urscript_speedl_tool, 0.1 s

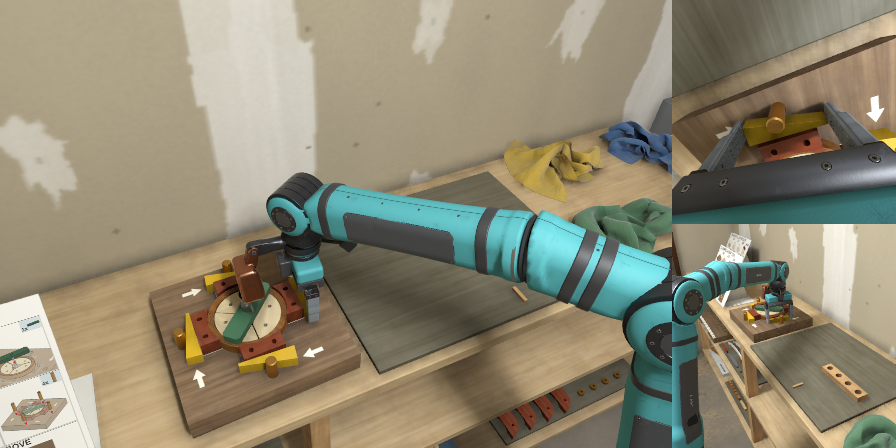R -66 784 677, 0 100 0, 30 0 -95, 99. Camera 1710, -1 67 75, 100 1 0

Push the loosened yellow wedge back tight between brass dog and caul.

speedl(in_tool([0.000, 0.000, 0.000, 0.00, 0.00, 0.00]), a=5)
rq_move(49)
